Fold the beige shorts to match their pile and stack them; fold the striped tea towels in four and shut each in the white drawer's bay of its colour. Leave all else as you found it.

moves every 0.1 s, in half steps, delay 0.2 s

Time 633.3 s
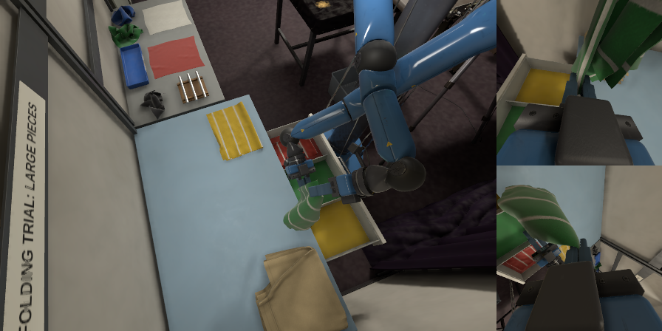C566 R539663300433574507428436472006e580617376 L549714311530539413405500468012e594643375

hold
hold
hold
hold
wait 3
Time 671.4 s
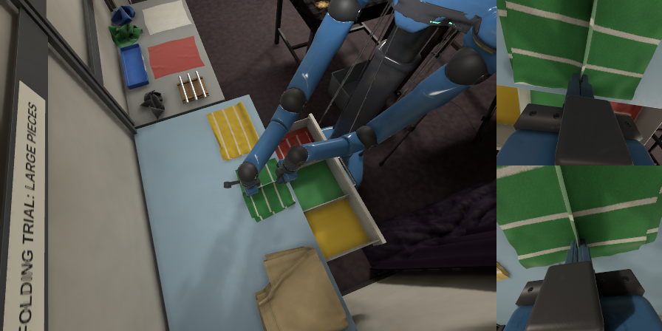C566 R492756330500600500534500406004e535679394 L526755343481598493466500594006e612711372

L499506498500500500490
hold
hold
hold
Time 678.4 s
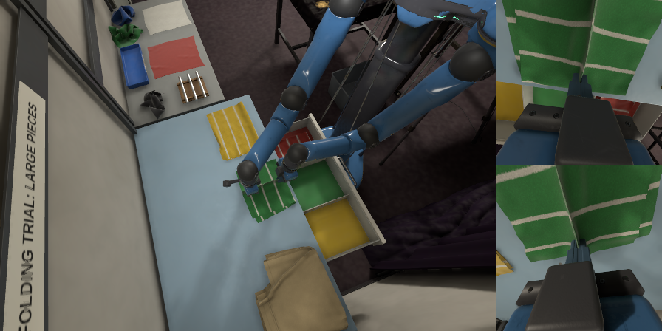C566 R492750330500600500534500406004e536675395 L526750342481598493466500594003e612706372

R498476501e498456496 L500476500e502462499
R500492500
hold
hold
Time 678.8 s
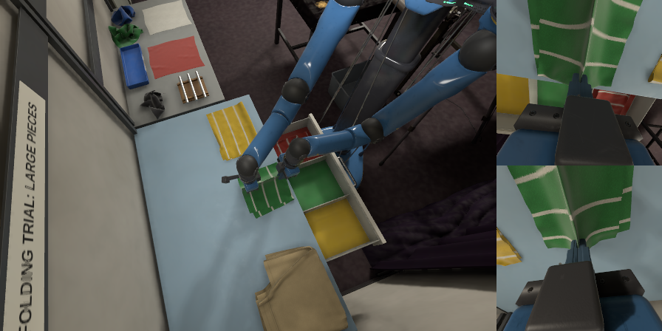C566 R492741330500600500534500406004e536666395 L526741343481598493466500594003e612697372

L500496500
hold
R500496500 L500496500
R500486500e500486500 L500486500e499486498
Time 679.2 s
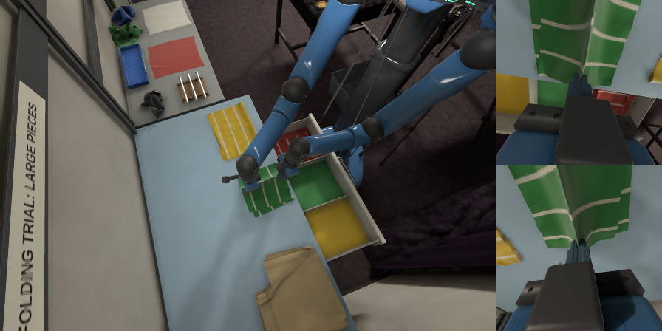C566 R492741330500600500534500406004e536666395 L526741343481598493466500594003e613696372

R500472500e500470500 L500472500e500470500
R500458500e500462500 L500458500e500460500
R501448502e502466504 L503448501e497458499
R501450502e502464504 L503448501e497458499
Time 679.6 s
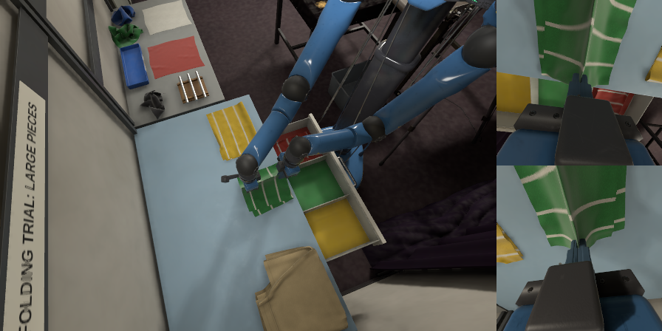C566 R492738330500600500534500406004e536663395 L526738343481598493466500594003e612693372

R501456502e500460500 L501456502e500458500
R500458500e500460500 L500460500e500458500
R500458500e500460500 L500460500e500460500
R500460500e500460500 L500460500e500460500
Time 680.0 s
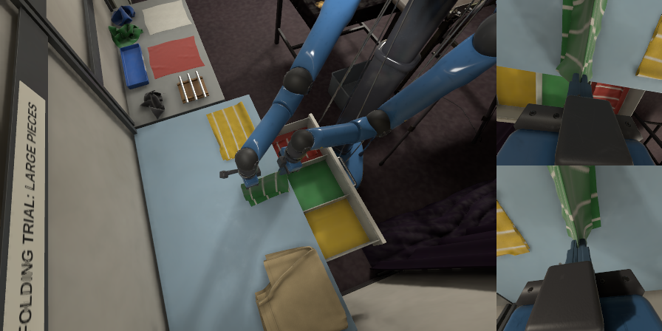C566 R492727330500600500534500406004e536654395 L526727343481598493466500594003e612684372

R500462500e500460500 L501462502e500460500
R500468500e499456498 L501468502e500462500
R500482500e498462496 L503482501e503470501
hold
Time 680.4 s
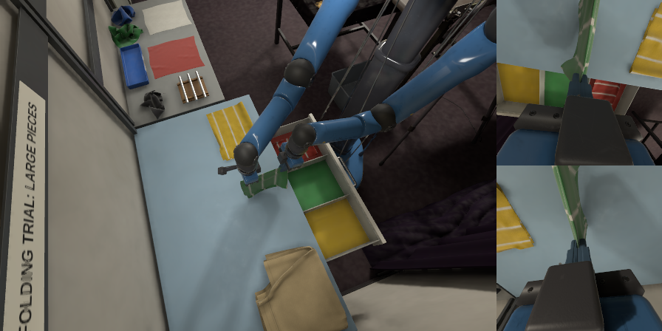C566 R492718330500600500534500406004e536645395 L526718343481598493466500594003e612675372

L500500500
hold
hold
hold
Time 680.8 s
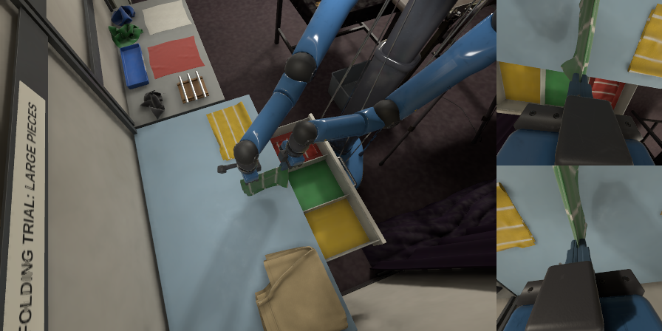C566 R492716330500600500534500406004e536640395 L527716343481598493466500594003e613671373

hold
hold
hold
hold
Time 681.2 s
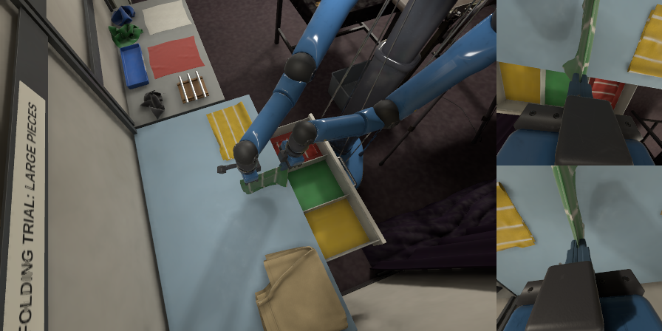C566 R492716330500600500534500406004e536640395 L526716343481598493466500594003e613671372

hold
hold
R501498502
hold
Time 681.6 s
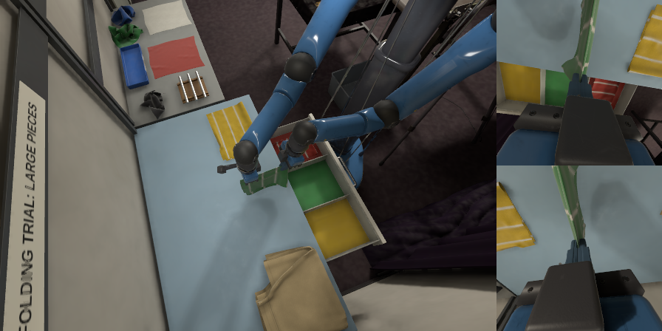C566 R492716330500600500534500406004e536640395 L526716343481598493466500594003e613671372

hold
hold
hold
hold
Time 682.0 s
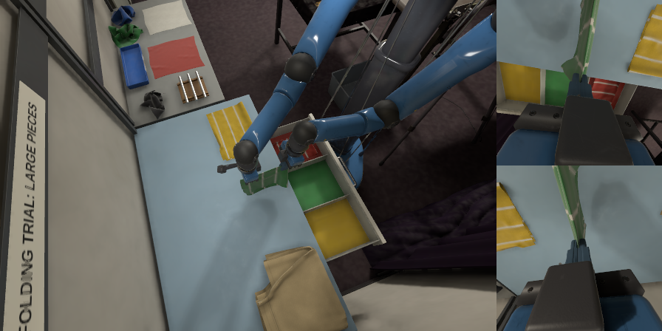C566 R492716330500600500534500406004e536641395 L526716343481598493466500594003e613671372

hold
hold
hold
hold
hold
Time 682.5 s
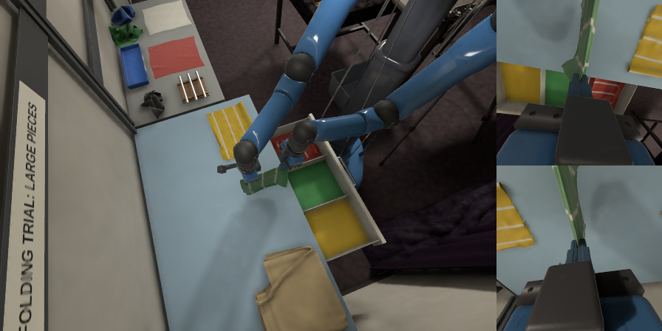C566 R492716330500600500534500406004e536641395 L526716343481598493466500594003e613671372

R503498501500502500500 L504498498500502500500
R506498503500504500500 L508498498500504500500
R510500506500508500500 L514498497500508500500
R513500511500514500500 L519498494500512500500
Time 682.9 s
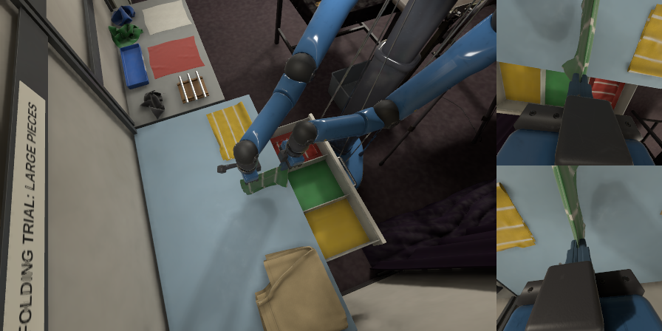C566 R492716330500600500533500406004e537642396 L527716342480598493467500594003e613672372

R519496515500518500500 L526498493502516499500
R523496517500520500500 L528498494502520499500
R526498518500522500500 L531498490500524500500
R528500519500524500500 L533498489499524498500
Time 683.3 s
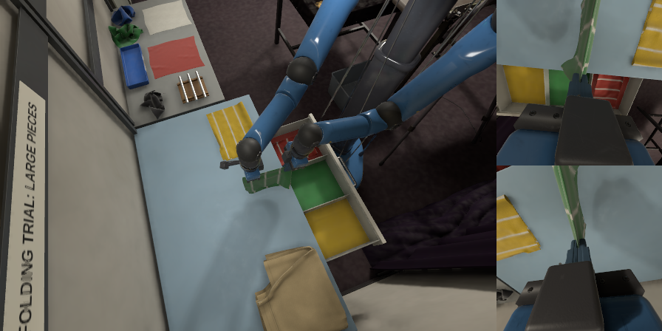C566 R495716332500600500524500403004e539648399 L531716341480598495475500597003e616673372

R530500518500524500500 L532498487499524498500
R531498520500526500500 L532500487500526500500
R531498520500526500500 L532500487498526501500
R531500520500526500500 L531500486497526499500
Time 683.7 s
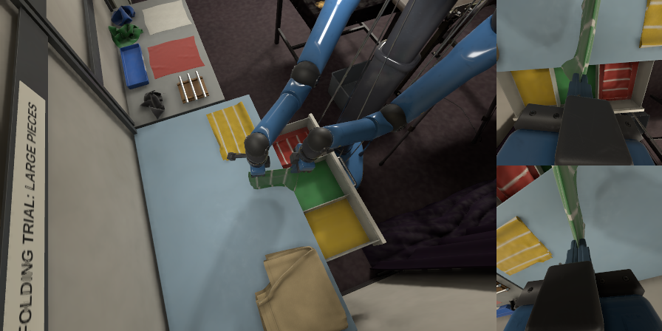C566 R501716336499600499507500400004e544657404 L537715339480598498493500600003e621676371

R531500520497526499500 L529500487497526499500
R533500519497526499500 L529498487497526499500
R533500519498526501500 L527500487497526499500
R533500519498526501500 L525500487496524502500
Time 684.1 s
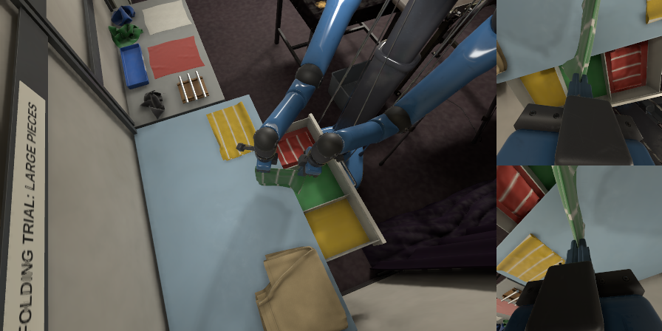C566 R508715341499600498486498401004e549665410 L544716336479598501513502599003e625678371

R535500518497526499500 L524498485496526502500
R535500518497526499500 L525500487497526499500
R534502516496526502500 L523500488497526499500
R534502516498526501500 L520500487496526502500
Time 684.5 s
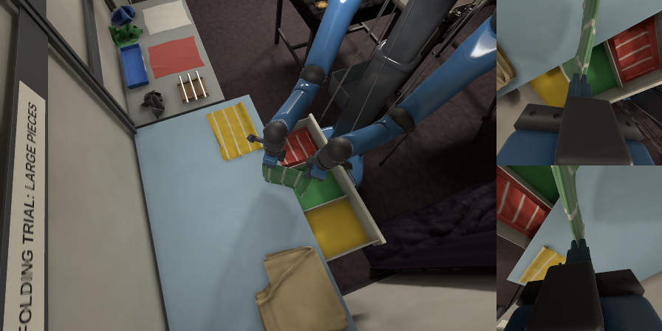C566 R515715345499600497467496406004e555671416 L550715333479598503533504594003e629679370

R535500518498524501500 L520500487498526501500
R536500517498524501500 L518500488498526501500
R535500515498526501500 L516500487498524501500
R534500513498526501500 L515500490498524501500
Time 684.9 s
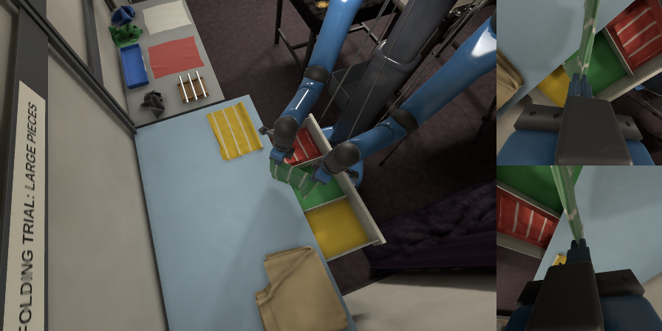C566 R523716349497600495449494414004e560675421 L555716330479598506551506586003e631680369

R534502513500524500500 L515500490498524501500
R534502513500524500500 L512502489498524501500
R534504513500524500500 L510502490500526500500
R534504513500524500500 L510502490500526500500
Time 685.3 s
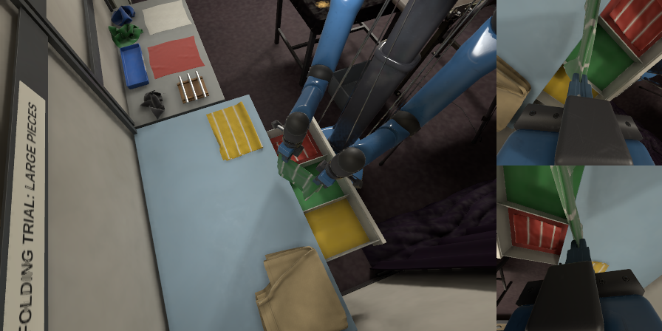C566 R531716352495600494433492426004e565678426 L558716328480598508566507575003e632680368

R536504512500526500500 L509504491500526500500
R534506513502528499500 L508506493500526500500
R536510512501530497500 L506508494501528497500
R535512510501530497500 L506512494501530497500
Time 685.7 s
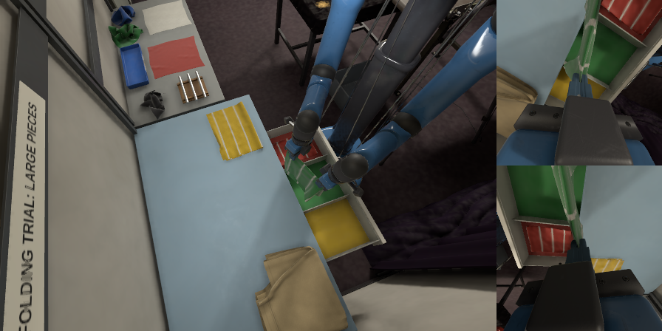C566 R539717355494600495420492440004e569681430 L560717325482598512580508560003e632679366

R533520511503526496500 L504520495501528497500
R530526509503522496500 L503526496501524497500
R522530506502516495500 L501530497500516496500
R509534504502510495500 L499532498502510495500
